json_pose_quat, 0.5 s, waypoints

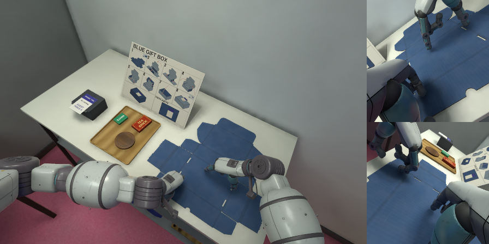R 668 -94 30, 0 0 -100, 5 100 0, 80, tips 22 -10 153, 22 127 153, 8 54 93. L 501 47 17, -8 1 -100, -100 0 8, 29, tips 24 -24 133, 25 -92 135, 8 -55 93. Camera 264 -98 883, 53 28 -80, 54 -84 7
{"right": {"position": [0.668, -0.094, 0.030], "rotation": [0.001, -0.025, -1.000, -0.002], "gripper": 0.080, "thumb": [0.022, -0.010, 0.153], "index": [0.022, 0.127, 0.153], "middle": [0.008, 0.054, 0.093]}, "left": {"position": [0.501, 0.047, 0.017], "rotation": [0.027, 0.706, -0.707, -0.033], "gripper": 0.029, "thumb": [0.024, -0.024, 0.133], "index": [0.025, -0.092, 0.135], "middle": [0.008, -0.055, 0.093]}}

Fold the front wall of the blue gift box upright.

{"right": {"position": [0.668, -0.094, 0.019], "index": [0.022, 0.126, 0.154]}, "left": {"index": [0.024, -0.092, 0.135], "middle": [0.008, -0.054, 0.094]}}
